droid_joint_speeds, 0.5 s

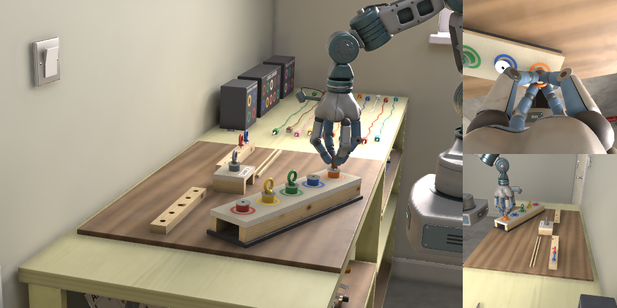R joints 96 -112 9 116 0 55 163, 363 -75 118, 0 0 -100, -84 -55 0, 13, tips 0 -16 157, 14 0 158, 0 16 157, -15 0 157. Torso joints 569. Base. Camera 112 1625 614, 27 -92 -28, -96 -29 3

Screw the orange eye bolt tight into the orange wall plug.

[-0.14, 0.12, -0.08, 0.09, 0.00, -0.02, -1.22, 0.73, 0.000, -0.034, 0.002, 0.036, -0.001, 0.002, 0.000, 0.037, 0.001, -0.035, -0.001, 0.002, 0.000, 0.000, 0.000, 0.000]
